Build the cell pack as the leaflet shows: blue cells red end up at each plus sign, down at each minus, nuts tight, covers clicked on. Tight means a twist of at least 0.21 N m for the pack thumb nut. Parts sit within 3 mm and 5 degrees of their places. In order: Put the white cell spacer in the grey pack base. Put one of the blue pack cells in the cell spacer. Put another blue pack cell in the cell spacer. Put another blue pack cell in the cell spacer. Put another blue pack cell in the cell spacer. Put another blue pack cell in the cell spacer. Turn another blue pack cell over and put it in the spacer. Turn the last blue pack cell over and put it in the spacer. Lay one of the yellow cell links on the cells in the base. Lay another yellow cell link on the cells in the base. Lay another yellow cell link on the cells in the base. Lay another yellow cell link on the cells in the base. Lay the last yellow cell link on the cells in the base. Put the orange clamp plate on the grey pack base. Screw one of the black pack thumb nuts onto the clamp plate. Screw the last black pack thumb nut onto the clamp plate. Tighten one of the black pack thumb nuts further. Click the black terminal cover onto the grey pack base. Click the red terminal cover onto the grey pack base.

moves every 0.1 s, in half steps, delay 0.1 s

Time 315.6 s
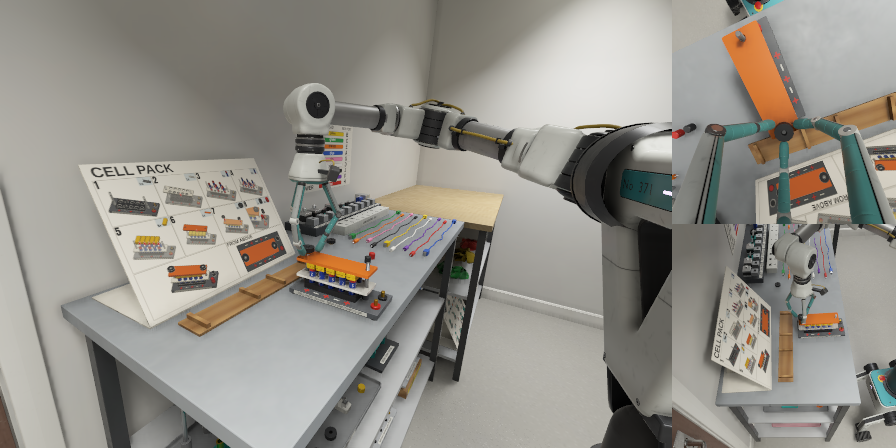C515 R488557405500600500401500487031t500479699i519511699m481511699e564487450

R501496498500518500500t500504500i496498500m504498500
R501498498500530500500t500504500i499500500m500499500
R501498498500562500500t500504499i494497498m506496498
R501498498502598501500t500509496i487493495m512492495
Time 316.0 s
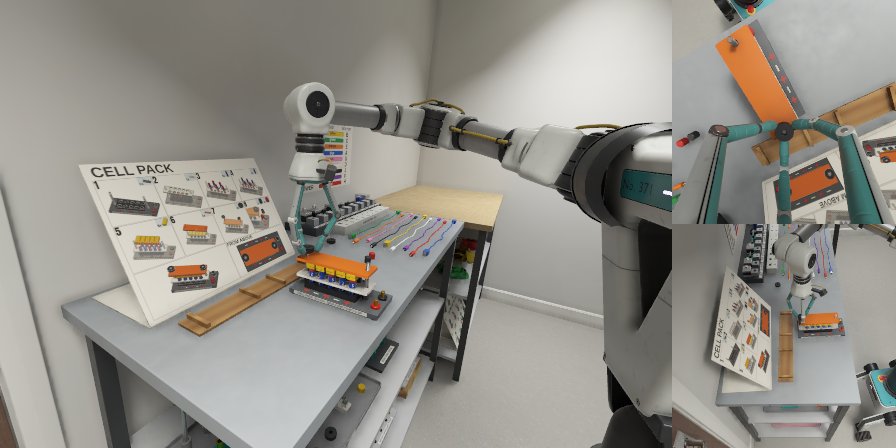C515 R488557405500600500400500503026t500481700i518510700m483510700e564487450

R501498496501626503500t500513495i481490493m517489493e503488499
R501498496501638503500m516490494
R501496496499644502500
R501496498499644502500e502488501
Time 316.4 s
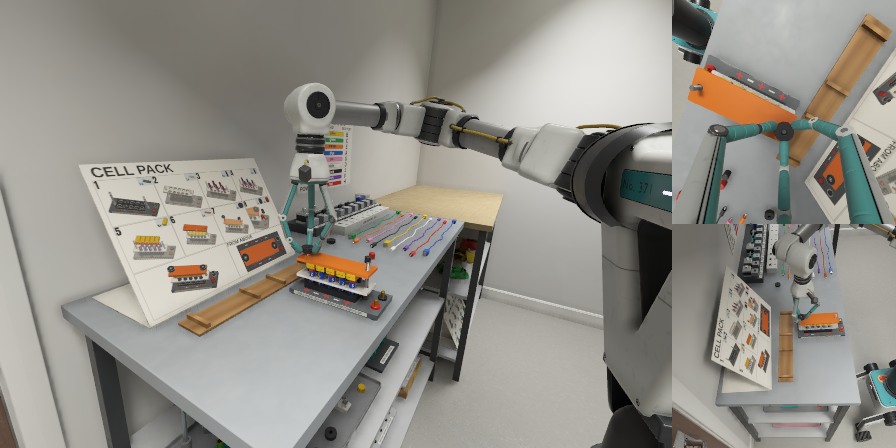C515 R488557405500600501420500560024t500482698i517509699m485509699e564486450

R501496498500646500500
R501496496500644500500
R501496498500646500500t500510497i485492495m512492496e504488499
R501496498499644502500t500508498i488494496m510494497
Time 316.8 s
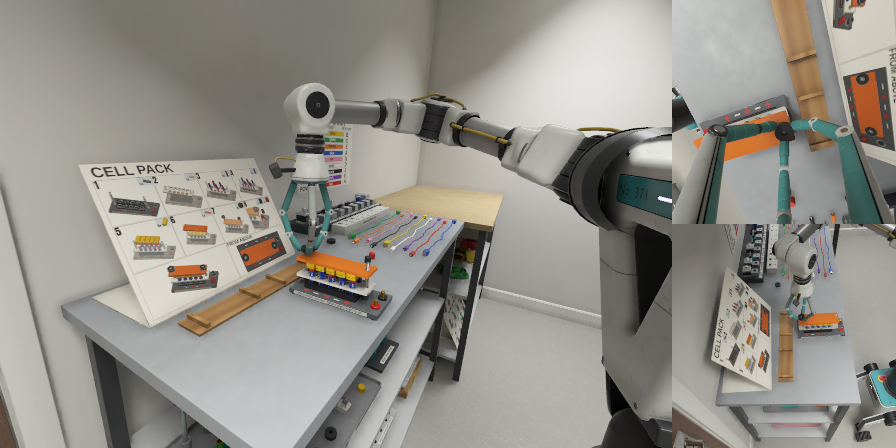C515 R488557405500600500498500600024t500482699i517509699m485509699e564483449

R501496498499646502500
R501498496500644500500
R501498496500646500500i488493496e505482497
R501498496500644500500
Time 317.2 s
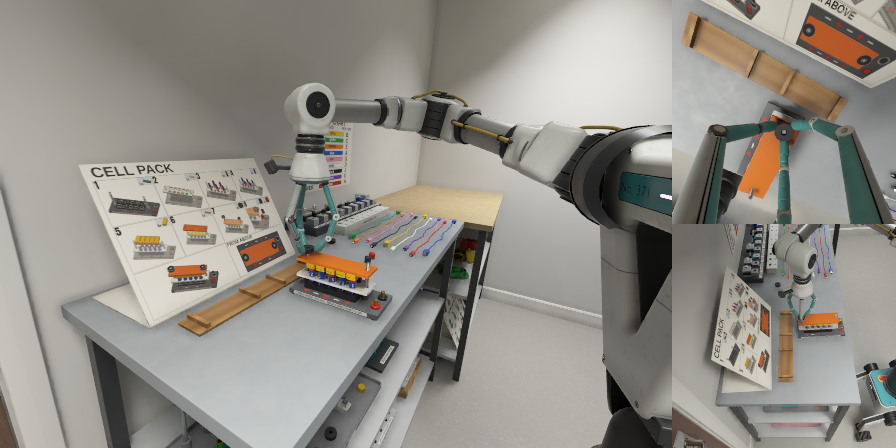C515 R488557405500600500563500578024t500482699i517509699m484510699e565482449

R501496496502644501500
R501498496500644500500
R501498498500646500500e504482495
R501498498500646500500t500509497i486494495m510493496
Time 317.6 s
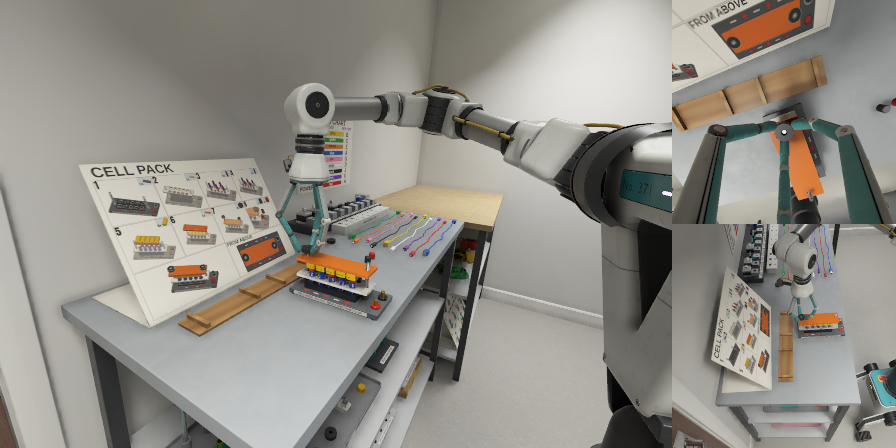C515 R487558404500600500600500509024t500482699i517509699m485510699e565479448

R503498499502646501500
R503498499500644500500i486493495m511492496
R503496497499644502500
R503496497500644500500e504482495
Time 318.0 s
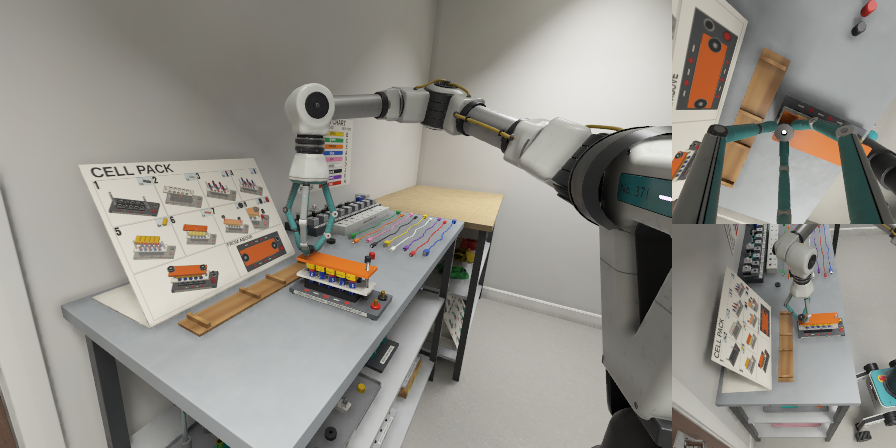C515 R488558405500600500569500427024t500481699i517509699m484509699e565475447

R501496496500644500500i488494496m510494497
R501498496500646500500
R501498496500646500500e502480492
R501498496500646500500
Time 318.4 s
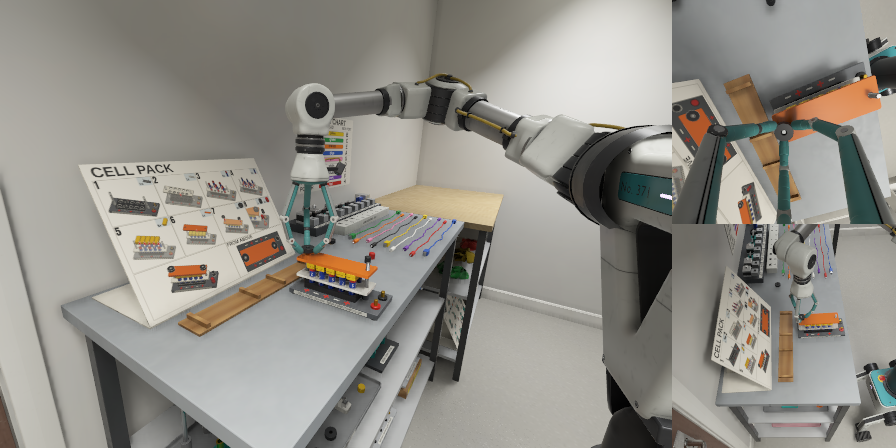C515 R488558405500600500506500400024t500481699i517509699m484509699e566472446

R501498496500644500500
R501496496500636500500e502474488
R501498496500600500500
R501496498500558500500
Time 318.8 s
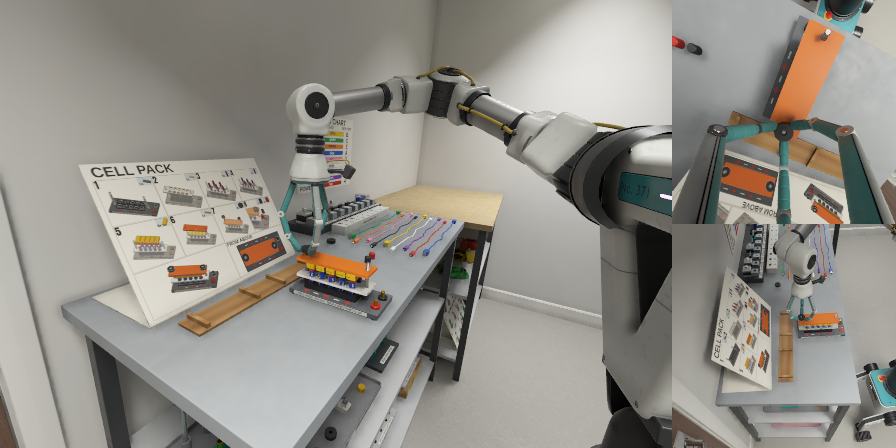C515 R488558405500600500434500425024t500481699i516509699m484509699e566469444

hold
Ri488493496m512493496
Rt500508498m510494496
hold
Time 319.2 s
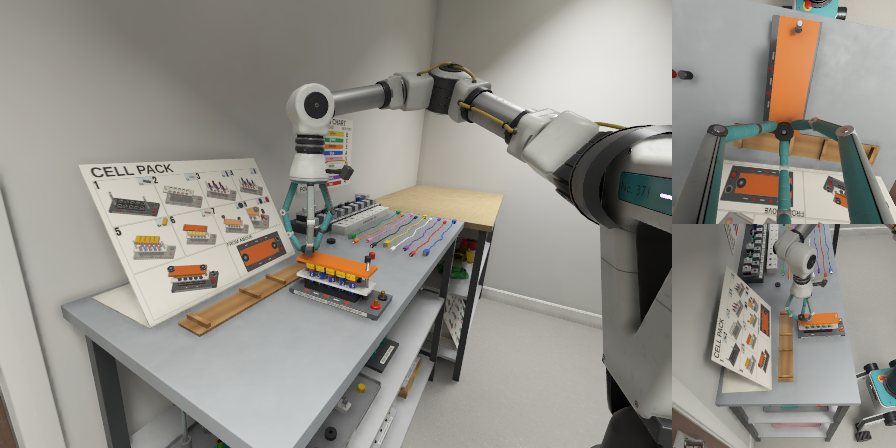C515 R487558405500600500422500437025t500481699i517509699m484509699e566466443

Rt500504499i494497498m505497498
R501498496502496501500t500501500i500501500m500500501
R501498496502492501500t500499500i501501500m499501500
R501498496500484500500t500498500i501501500m499501500
R501498496500458500500t500498500i501501500m498501500
R503498499500416500500t500498500i502501500m498501500
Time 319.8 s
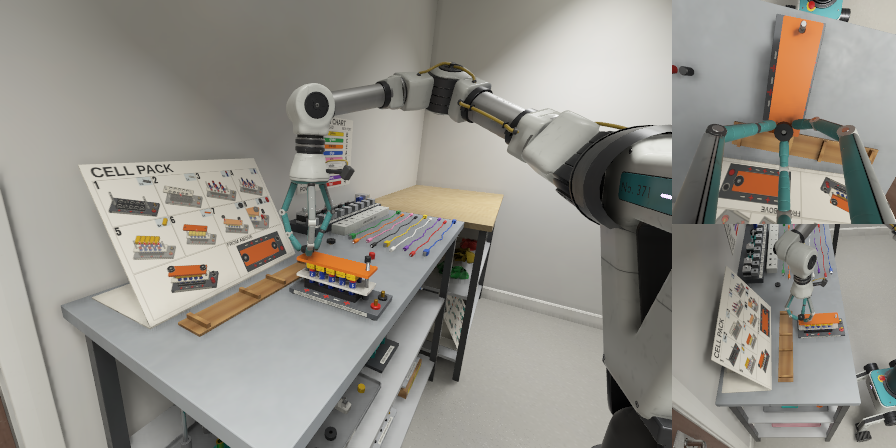C515 R487558404500600500426500433029t500479699i518510699m482510699e566466443

R503498499500378500500i502501500m498501500
R503498499500356500500t500498500i502501500m497502500
R501496498500348500500m498501500e498528512
R501498498502344501500i501501500
